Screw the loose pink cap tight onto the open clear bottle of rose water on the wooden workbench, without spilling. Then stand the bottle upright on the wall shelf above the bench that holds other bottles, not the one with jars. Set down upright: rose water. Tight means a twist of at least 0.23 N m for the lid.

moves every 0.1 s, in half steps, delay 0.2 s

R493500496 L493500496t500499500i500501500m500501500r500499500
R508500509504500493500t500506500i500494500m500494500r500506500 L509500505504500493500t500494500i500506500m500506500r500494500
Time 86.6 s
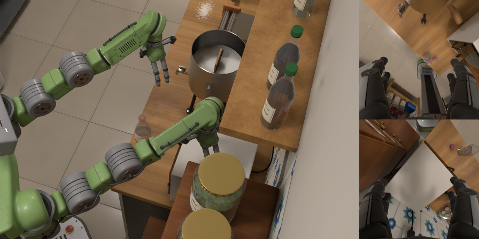C559 R534888449500600500455500589126t518426647i518574647m482574647r482426647e467848416 L489888538500600500545500411126t518574647i518426647m482426647r482574647e422848504

R531498526511500481500t500512500i500489500m500489500r500511500e517544514 L534498518511500481500t500488500i500512500m500512500r500488500
R541498539513500475500t500511500i500489500m500489500r500511500e513548516 L548496524513500475500t500489500i500512500m500512500r500488500e515544507
R534496544513500472500t500509499i500490499m500490499r500510499 L545496521513500472500t500491500i500511500m500511500r500489500
R511504537511500478500t500501501i500494501m500494501r500506501 L524504512511500478500t500494500i500511500m500511500r500489500
R481520529507500485500t500515503i500474502m500474502r500526502 L496524499507500485500t500495500i500510500m500510500r500490500
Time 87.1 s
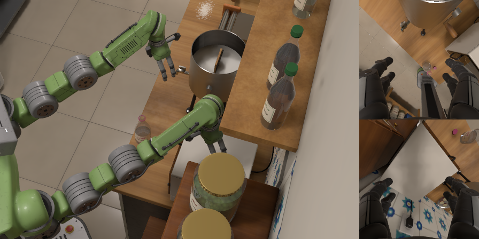C559 R541887456513599507455500589109t518438647i518562647m482562647r482438647e469854418 L498887542513599507545500411108t518562647i518438647m482438647r482562647e425854505

R461530519503496487500t500498500i500499500m500499500r500501500 L480532481505494488500t500495500i500504500m500504500r500496500
R450534508501488483500t500499499 L472542459499484489500t500493500i500504500m500504500r500496500
R442532498498480477500t500495498 L470544436493472489500t500500501i500507500m500507500r500493500
R438532490493474474500t500500499e428568484 L468548419488460490500t500487501i500527498m500527498r500473498e448540447
R436534486490470471500 L470550410485452490500t500499500i500500499m500500499r500500499
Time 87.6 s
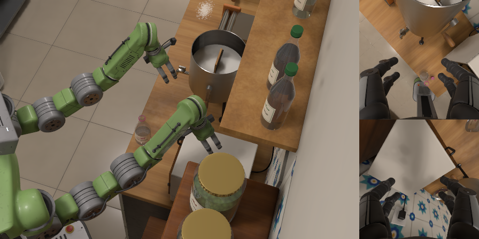C559 R536893463529595513450504587098t518441647i518554648m482554648r482445648e468880423 L498895538526596512552497414088t518553647i518449647m482449647r482551647e427880505

R434536482488466467500e419582472 L473554405479444491500t500498499i500494500m500494500r500506500e454536443
R437540479484462466500 L477556403475438495500
R437540476483460465500 L477556400474436497500
R436542473480462465500 L477558403474436497500
R435544472477462465500e460552482 L476562410474434500500e465534458
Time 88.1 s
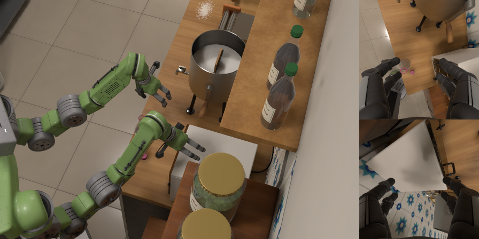C559 R520902459552584516432530567100t518442647i518557647m482557647r482442647e447903417 L491909514529595510585480451082t518550647i518452647m482452647r482548647e414893490

R438542472475462464500 L478570420475432502500
R439546470475464461500 L479582431475430505500
R442548470472466461500 L482594446477432509500
R445546472470468464500 L485602459480434512500
R451546475470470467500 L489610473484436513500e489540488
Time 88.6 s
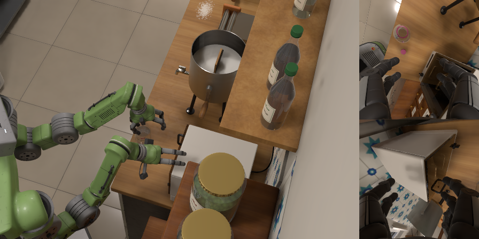C559 R504913451572566522431564532100t518442647i518558647m482557647r482442647e426930407 L485928492523597505596476514083t518550647i518451647m482451647r482549647e406907479

R455544479470474470500 L493616486487440515500
R457542480472478471500 L494616495490444515500
R463540482476480475500 L496610499493452515500
R473534485480484481500 L497594500495464512500
R481530489485488487500 L499576504498478512500
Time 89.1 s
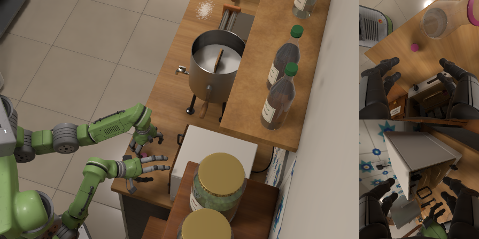C559 R492924445583550526449586496100t518442647i518558647m482558647r482442647e407947391 L483959488508600502575493565083t518550647i518451647m482451647r482549647e406921477

R487522494491492492500 L499548504498488509500
R493510496 L497520503
hold
L497498500500500500500
hold
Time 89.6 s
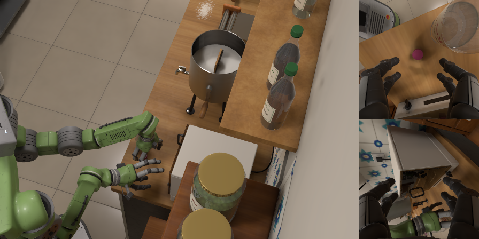C559 R489929443585545528458589484100t518442647i518558647m482558647r482442647e399952381 L483973488500600500565500576083t518550647i518451647m482451647r482549647e408929477

hold
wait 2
L496498499
hold
L497498500
hold
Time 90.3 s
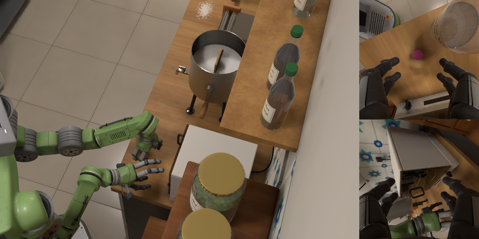C559 R489929443585545528458589484100t518442647i518558647m482558647r482442647e399952382 L483973488500600500565500576083t518550647i518451647m482451647r482549647e408929477

hold
L496516499t500496500i500502500m500502500r500498500
L495536496t500490500i500508500m500508500r500492500
L494544495t500487500i500512500m500512500r500488500
L495542496t500491500i500512500m500512500r500488500
L496534499t500493500i500512500m500512500r500488500
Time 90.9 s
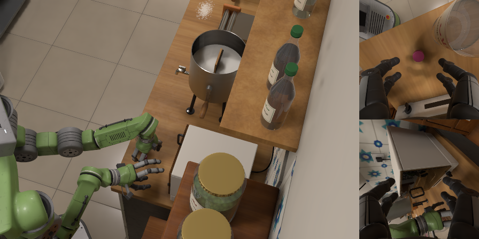C559 R489929443585545528458589484100t518442647i518558647m482558647r482442647e399952382 L482977488500600500565500576077t518546647i518453647m482453647r482547647e408931477

L497522500t500491500i500512500m500512500r500488500
L497510500t500488500i500512500m500512500r500488500
Lt500487500i500512500m500512500r500488500
Lt500487500i500513500m500513500r500487500
Lt500494500i500505500m500506500r500494500
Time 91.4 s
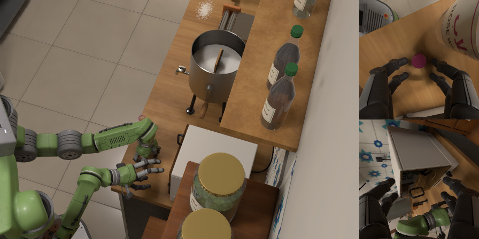C559 R489929443585545528458589484100t518442647i518558647m482558647r482442647e399952382 L482984488500600500565500576043t518530647i518471647m482470647r482530647e407935477

Lt500489496i500515495m500515495r500485495
Lt500477489i500533483m500531484r500469484
R497498500e500500500 Lt500466480i500548469m500543471r500457471e500498500
R497490500e500492500 L498494499t500466479i500549467m500534475r500466475e500490500
R497478500e500480500 L498480499t500465480i500550467m500531478r500469478e500480500
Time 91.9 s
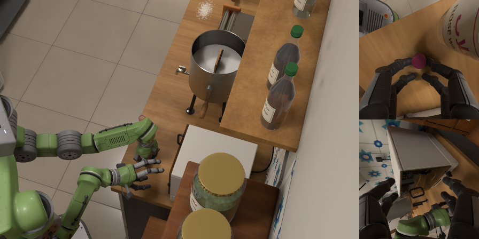C559 R489929443585545528458589484100t518442647i518558647m482558647r482442647e399952382 L482984487500600500565500576023t518519646i518479646m482492642r482508642e407935477

R496464499e503470503 L497462500m500531479e500468500
R496454499e503464505 L497452500e502462501
R498456499e503462503 L497456500i500550467m500531478e502460501
R498458499e503460503 L498458499e502460501
R497462500e500462500 L497462500t500467481i500549468m500530479r500470479e500462500
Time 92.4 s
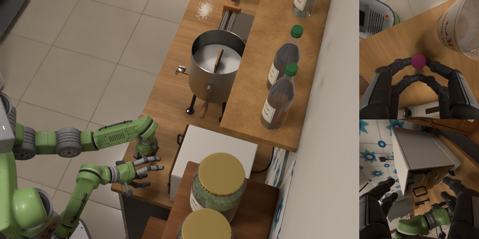C559 R489923443585545528458589484100t518442647i518558647m482558647r482442647e399946382 L482978487500600500565500576022t518517645i518480646m482495641r482505640e407929477

R497460500e500462500 L498460499e500462500
R497460500e502462501 L497460500e502460501
R497458500e502462501 L497460500t500467482i500548469m500529479e502460501
R497460500e500462500 L497462500e502462501
R498464499e498462499 L498462499e502462501
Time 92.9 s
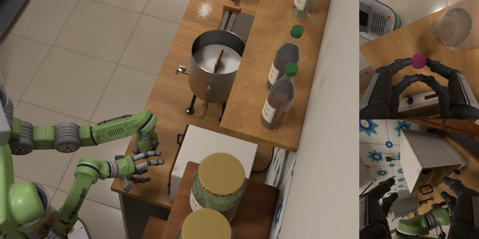C559 R489912443585545528458589484100t518442647i518558647m482558647r482442647e399936382 L482967487500600500565500576022t518517645i518480646m482495641r482505640e407919477

R498462499e500464500 L498460499t500468482i500548470m500529480r500471480e502462501
R497462500e502464501 L497462500e502462501
R497464500e500464500 L497466500e500464500
R497474500e495468493 L497474500e500468500
Re497482495 Le500482500
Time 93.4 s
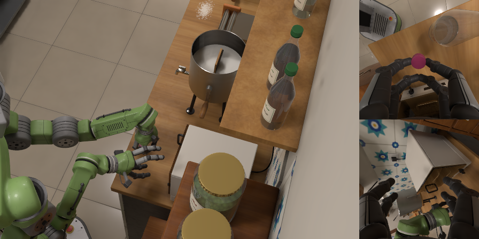C559 R489902443585545528458589484100t518442647i518558647m482558647r482442647e399926382 L482957487500600500565500576022t518517645i518480646m482495641r482505641e407908477

hold
hold
L500496500
hold
R497500500498500499500 L500496500500498500500
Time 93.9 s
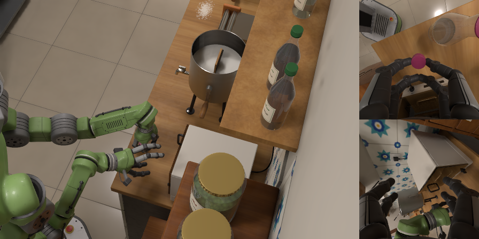C559 R489899443585545528458589484100t518442647i518558647m482558647r482442647e399921381 L482954487500600500565500576022t518517645i518480646m482495641r482505641e406904477

R498510514492498501500 L510484503500482500500
R500524528482496503500 L523470506500464500500
R497540541473492498500 L537458512500446500500
R493556549467488493500 L542450519502430501500
R487568554465482486500 L538442526499418502500
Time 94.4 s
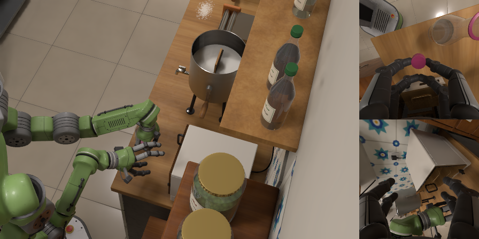C559 R489901446584548526457588478100t518442647i518558647m482558647r482442647e400921383 L485951488500600500554500584022t518517645i518480646m482495641r482505641e410902478

R481574554465476479500 L531440531497412500500
R472580555465472473500 L520442535499406502500
R468584557464470468500 L509444539499402502500
R464586559463470464500 L497450541500400500500
R463586560462470461500 L487456541503398500500e497480519
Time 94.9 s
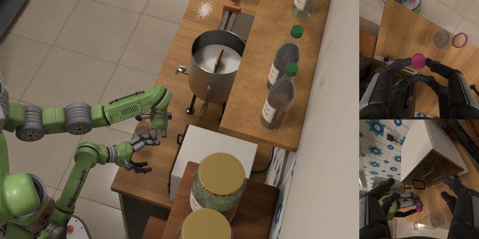C559 R486920460586543526477579444100t518442647i518558647m482558647r482442647e399925382 L494937495498600498482502598022t518517645i518480646m482495641r482505641e421892482

R463586560464470459500 L478464539503398500500e487478515
R460584561466468459500 L469472537503400500500e477480515
R459582559466468459500 L459480534503400500500e471486513
R459580559465468461500 L456484531503400500500e465486510
R458580556467466462500 L453492529500402500500e461488506
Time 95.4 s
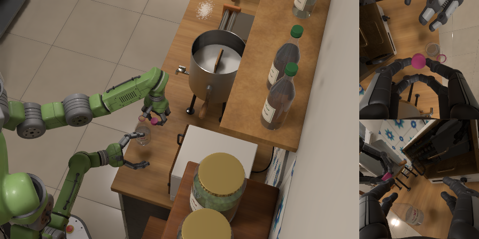C559 R477943477590522538521555419100t518442647i518558647m482558647r482442647e398930379 L491926506500600499410501543022t518517645i518480646m482495641r482505641e419886487

R461574553470468464500e502510507 L450498526500408500500e462498508
R465568549473470467500e506512524 L451510524500414500500e464508506
R469558544476474472500e504504517 L455516520502420501500e469516503
R475548534479478478500 L459520515500434503500
R482534524484482484500 L468516510500450503500
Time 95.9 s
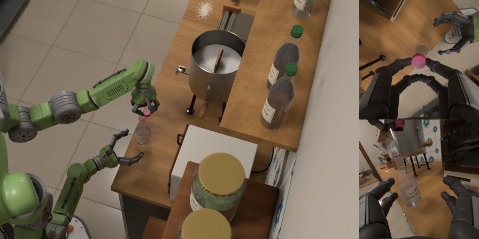C559 R466963493581507559557517420100t518442647i518558647m482558647r482442647e399934384 L479925514502600500409502459022t518517645i518480646m482495641r482505641e409886489

R491518511492490491500 L481512505499470502500
R497504503 L493504499499490502500t500469483i500548469
hold
L500498497
hold
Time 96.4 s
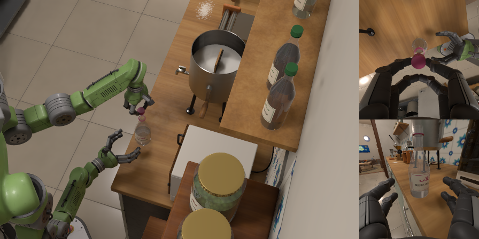C559 R462971499573505568568499427100t518442647i518558647m482558647r482442647e400936388 L472929517500600500432500427022t518517645i518480646m482495641r482505641e404890490

hold
R500496497
hold
hold
hold
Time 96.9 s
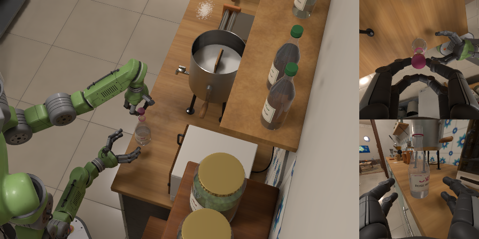C559 R462971499573505568568500427100t518442647i518558647m482558647r482442647e400936388 L473929517500600500431500427022t518517645i518480646m482495641r482505641e404890490

R511498512t500506500i500496500m500496500r500504500
R525500526
R539502538i500496500m500496500r500504500
R544506541499500502500t500502500i500496500m500496500r500504500
R542502540
R536502532t500501500
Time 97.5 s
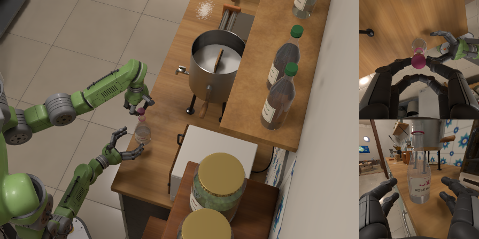C559 R467971504573504568568500427091t518447647i518554647m482554647r482446647e402935394 L473929517500600500431500427022t518517645i518480646m482495641r482505641e404890490

R525502523t500506500i500488500m500488500r500512500
R514500514t500499500i500499500m500499500r500501500
Rt500505500i500491500m500491500r500509500
R501498498500502500500t500498500i500505500m500505500r500495500
hold
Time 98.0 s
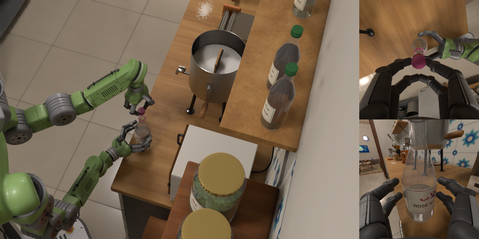C559 R476972512573505568568500427079t518451647i518546647m482546647r482454647e407934405 L473929517500600500431500427022t518517645i518480646m482495641r482505641e404890490

hold
R498498499
hold
Rt500508500i500495500m500495500r500505500
Rt500513500i500489500m500489500r500511500
Rt500513500i500489500m500489500r500511500
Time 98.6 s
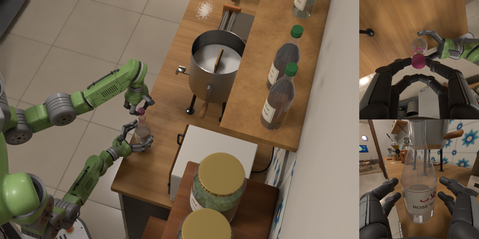C559 R476972512574505567567500426085t518449647i518550647m482550647r482450647e407933405 L473929517500600500431500427022t518517645i518480646m482495641r482505641e404890490

Rt500507500i500489500m500489500r500511500
Rt500499500
Rt500514497i500480496m500479496r500520496
Rt500530491i500460487m500459487r500540487
Rt500541485i500447476m500446476r500554475
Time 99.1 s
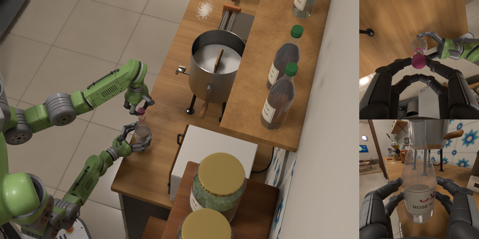C559 R476972512574505567567500426064t518460647i518540647m482541647r482460647e407933405 L473929517500600500431500427022t518517645i518480646m482495641r482505641e404890490

Ri500448477r500553476
Rt500538486r500552477
Rr500551478
hold
hold
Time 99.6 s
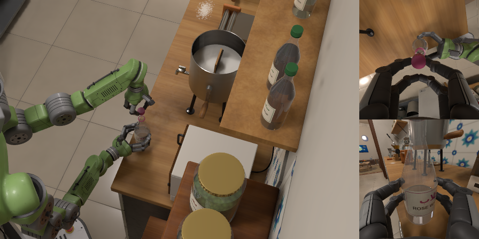C559 R476972513574505567567500426059t518463646i518538646m482539646r482463646e407933405 L473929517500600500431500427022t518517645i518480646m482495641r482505641e404890490

hold
L498506493
L499516489
L499524489
L499524492
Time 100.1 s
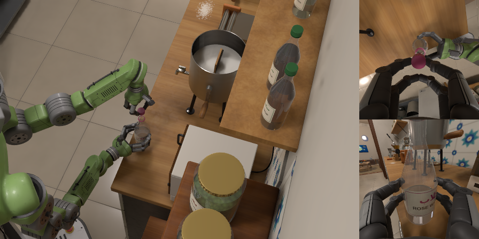C559 R476972512574505567567500426059t518463646i518538646m482539646r482463646e407933405 L473930517500600500431500427022t518517645i518480646m482495641r482505641e404890489

L498520496
L497518497
L497516497
L498512499
L498506499
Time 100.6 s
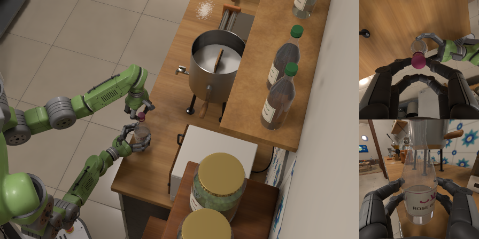C559 R476972512574505567567500426059t518463646i518538646m482539646r482463646e407933405 L473936515500600500431500428022t518517645i518480646m482495641r482505641e404895489

hold
L497502497
hold
L498502499500502500500t500467482i500550466m500530478r500469478
L502502501500520500500i500551464m500531477r500468477
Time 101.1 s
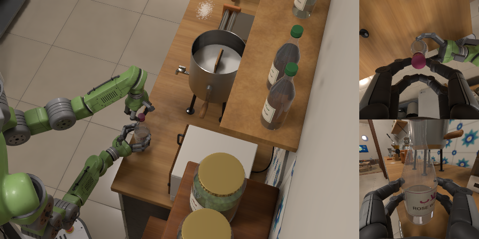C559 R476972512574505567567500426059t518463646i518538646m482539646r482463646e407933405 L473937515500600500431500427022t518517645i518480646m482495641r482505641e403897489

L503502503502544501500
L506502505502572501500t500466481
L512502505499594502500e509474505
Re503498500 L515502504499606502500e512468505
L516502500500612500500e512472502
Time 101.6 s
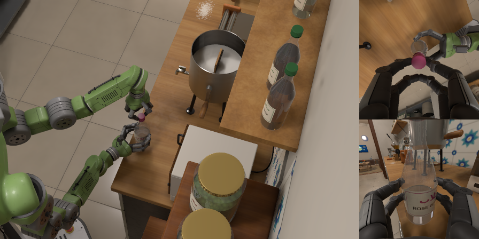C559 R476972512574505567567500426059t518463646i518538646m482539646r482463646e407933405 L474938516500600500413500451022t519517646i518480646m482495641r482505641e404895489

L514502496500614500500e511478499
Re501502498 L514502493500614500500e511476499
L513502490501614498500
L511502486501614498500e509490495
L508502484502612501500e509498495
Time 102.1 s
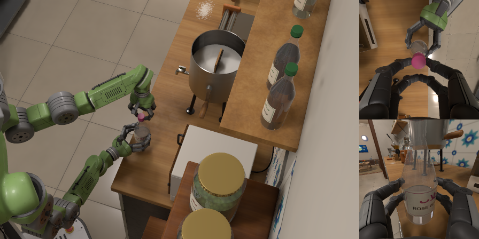C559 R476972512574505567567500426059t518463646i518538646m482539646r482463646e407933406 L478938517500600500412500548022t519517646i518480646m482495641r482505641e407887490

L507502482502614501500e508500494
L503502481500614500500e502502494
L498502480500614500500e498502493
L493502481500614500500e496506492
L491502482500614500500e494502492
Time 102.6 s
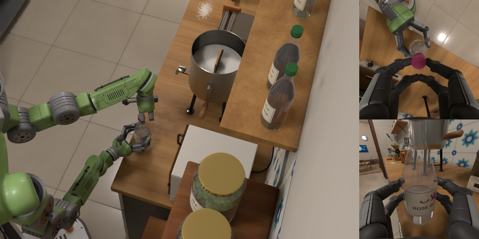C559 R476972512574505567567500426059t518463646i518538646m482539646r482463646e407933405 L481938513500600500497500600022t519517646i518480646m482495641r482505641e408886488

L487502484500612500500e491504492
L486502486500612500500e488508493
L483502489500614500500e487510494
L481502492500614500500
L480502496500614500500e484500497
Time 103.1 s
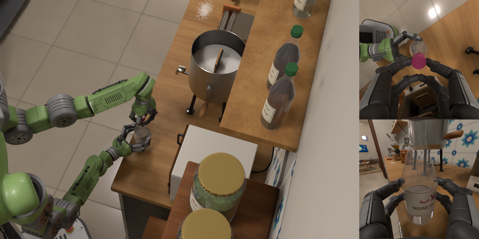C559 R476972512574505567567499426059t518463646i518538646m482539646r482463646e407933406 L479938509500600500584500554022t519518646i518480646m482495641r482505641e406887486

L479502501500612500500e487504500
L481502505499606502500e489506501
L482502506499598502500e492504504
L486502507500584500500e493504502
L489502507500570500500
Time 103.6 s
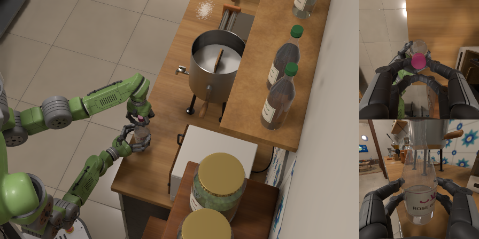C559 R476972512574505567567500426059t518463646i518538646m482539646r482463646e407933406 L475938508500600500590500456022t519518646i518480646m482495641r482505641e402888485

L493502505499552502500
L495502503499538502500
L496502502500522500500
hold
hold
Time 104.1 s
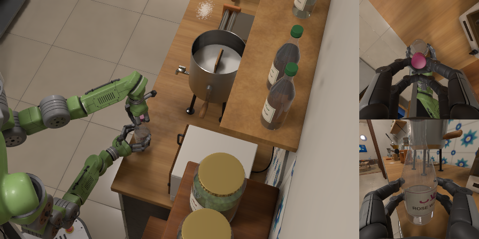C559 R477972512575505566567500425059t518463646i518538646m482538646r482463646e407933406 L473938510500600500552500415022t521518646i518480646m482495641r482505641e400887485

Lt498473487i501541476m500525484r500475484
L498500499t499490497i500516495m500509496r500491496
Lt500501500i500500501m500500501r500500501
Lt500501500i500499500m500499500r500501500
Lt499501499i500499499m500499499r500501499
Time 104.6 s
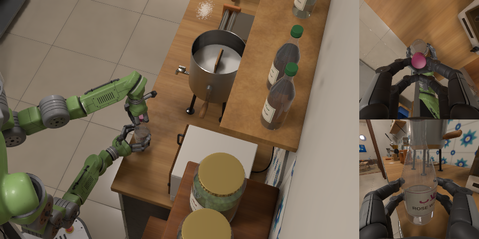C559 R476972512575505566566500425059t518463646i518538646m482538646r482463646e407933406 L472938510500600500550500413023t521518646i518480646m482495641r482505641e400887485

Lt499501499i500499499m500499499r500501499
Lt499505500i500495500m500492501r500508501
Lt498513501i500488501m500481504r500519504
Lt498517500i500483500m500475504r500525504
Lt498518500i500482500m500473503r500527503
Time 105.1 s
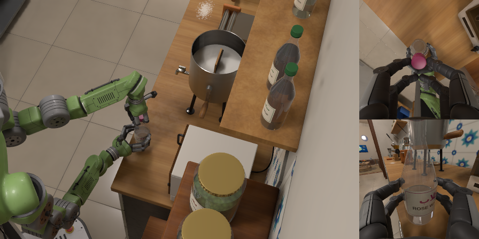C559 R476972512574505567567500426059t518463646i518538646m482538646r482462646e407933406 L472939510500600500549500413030t521522646i518476646m482491642r482509642e400887485

L498498499t499511500i500489500m500480502r500520502
Li500495500
hold
hold
Lm500499500r500501500
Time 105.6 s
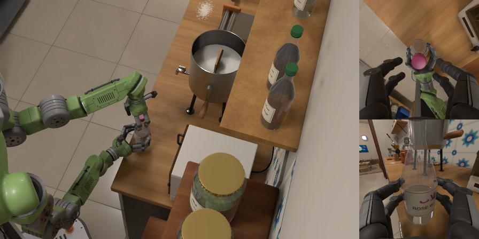C559 R476972512574505567567500426059t518463646i518538646m482538646r482462646e407933405 L472938510500600500548500412069t518543646i518457647m482460647r482541647e400887485

Lm500499500
L500496497
L500488497
L497478497
L497460497e506488502
R500496497 L497444500e509486505
R500484497e502502501 L495430506495498496500e507478511
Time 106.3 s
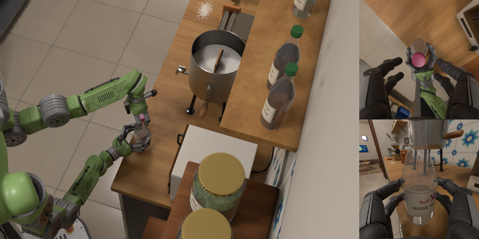C559 R476972512574505567567500426059t518463646i518538646m482538646r482462646e407933405 L472935510500600500548500412070t518543646i518457647m482458647r482542647e400885485

R500470497e497502487 L493428512491498492500e503474518
R508454494500502500500e498504490 L488428521488496490500e496472523
R517444488500504500500e498496483 L483430527485496490500e497484516
R527428483501508498500 L482432532485494487500
R534422478500510500500 L482438534485494487500
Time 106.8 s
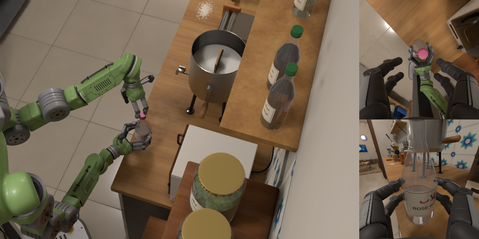C559 R478965512574506566567500425059t518463646i518538646m482538646r482462646e406934403 L471917514506600493550491414070t518543646i518457647m482457647r482542647e400880488

R540414476502510501500 L481442536485494487500
R543408476503512500500 L481444536484492484500
R543406476501512498500 L481452536487492484500
R543400476501512498500 L479456535489492485500
R541398479500512500500 L481462529490492487500
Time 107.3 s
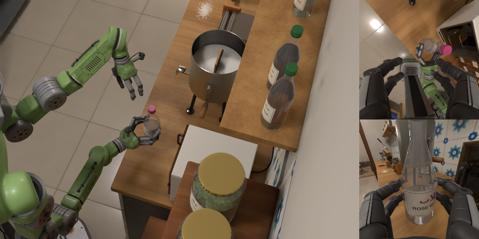C559 R489944506580505559560501420059t518463646i518538646m482538646r482462646e406930399 L467901523520596480553472420070t518543646i518457647m482457647r482542647e396874496

R539396481498512499500 L484466526492492488500
R537396481498512499500 L485470524493494486500
R537396481501510498500 L486472523495494488500
R537396484501510498500 L487478518495494491500
R537394484500510500500 L489480514496494492500
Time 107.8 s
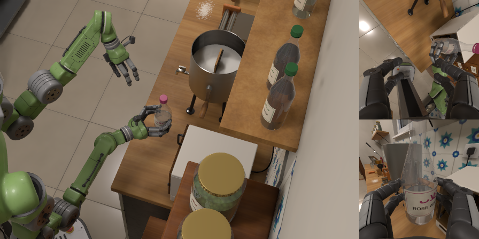C559 R500917501586506551551500414059t518463646i518538646m482538646r482462646e409922401 L463892532533591473553459426070t518543646i518457647m482457647r482542647e392872502

R536394485500510500500 L490482512498494493500
R533394486500508500500 L491484511498494493500
R533394486500508500500 L494488508498494493500
R533392486501508498500 L495488506499494494500
R533394486501506498500 L493490505501496496500
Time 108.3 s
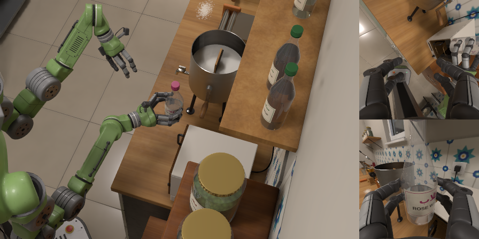C559 R510890497590506544544500410059t518463646i518538646m482538646r482463646e414912407 L461888536541587473554452431070t518543646i518457647m482457647r482542647e390873506

R533394486500506500500 L495492503501496496500
R533392486 L496492502501496496500
R533394486500504500500 L496492502500496497500
R530394486 L497494500500496497500
R530392486503504500500 L497494500500496497500
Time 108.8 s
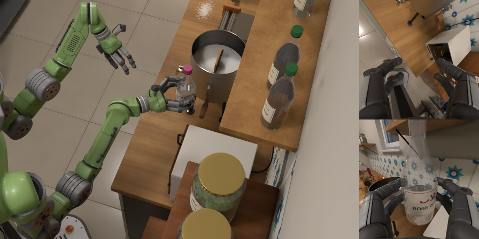C559 R519862495592506539539500408059t518463646i518538646m482538646r482463646e422899415 L461886538546585475555450433070t518543646i518457647m482457647r482542647e389876507

R530394486e522466518 L497494500501496498500e498500499
R530392483500502500500
R530396483 L497496497501498498500
R527400483 L497496497501498498500
R523410485 L497498497501498498500
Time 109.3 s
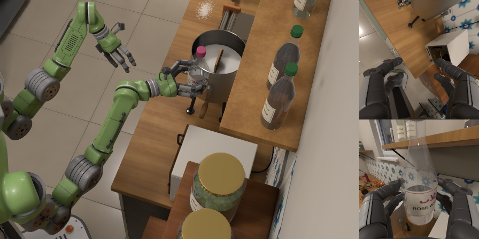C559 R528834492593506536536500407059t518463646i518538646m482538646r482463646e432884423 L461885539548584476556450434070t518543646i518457647m482457647r482542647e388876507

R519418487
R516436487 L498498496500498500500
R512452489
R505472494
R499488494
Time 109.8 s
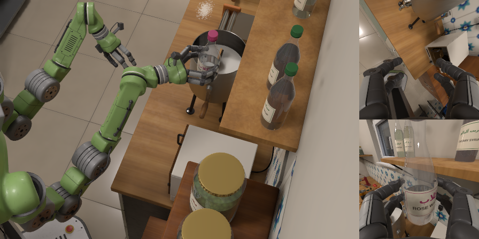C559 R535814489593506536536500407059t518463646i518538646m482538646r482463646e439867426 L461885539549584478557449435070t518543646i518457647m482457647r482542647e388877507

L497496497
hold
hold
hold
R497498495 L498498493
